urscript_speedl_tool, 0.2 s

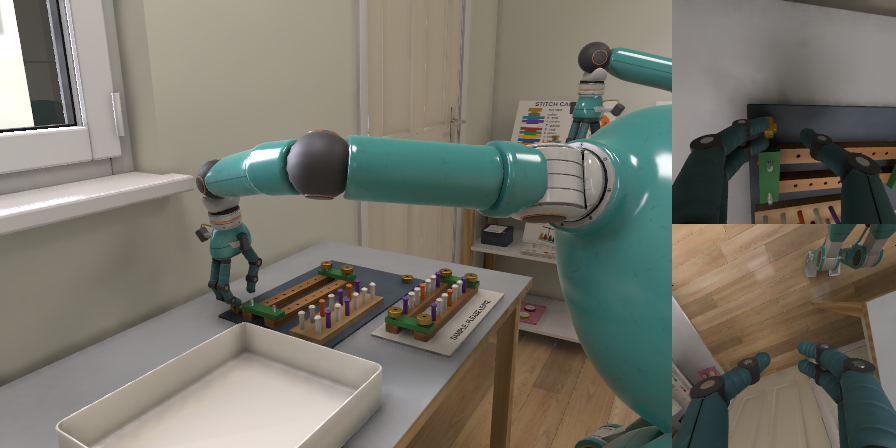R 612 200 1304, 0 100 0, -80 0 -60, 30, tips 0 -24 145, 12 23 147, -12 23 147. L -195 401 963, 9 99 13, 56 -16 81, 33, tips 0 26 145, 12 -24 146, -12 -24 146. Base. Camera 445, -1 27 96, 100 2 0

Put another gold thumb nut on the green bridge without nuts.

speedl(in_tool([0.000, 0.000, 0.000, 0.00, 0.00, 0.00]), a=5) # right
rq_move(195) # right
set_thumb([0.000, 0.000, 0.000]) # right
set_index([0.000, 0.000, 0.000]) # right
set_middle([0.000, 0.000, 0.000]) # right
speedl(in_tool([0.003, 0.021, -0.016, 0.00, 0.00, 0.00]), a=5) # left
rq_move(187) # left
set_thumb([0.000, 0.000, 0.000]) # left
set_index([0.000, -0.005, 0.004]) # left
set_middle([0.000, 0.000, 0.000]) # left
set_base([0.000, 0.000, 0.00])
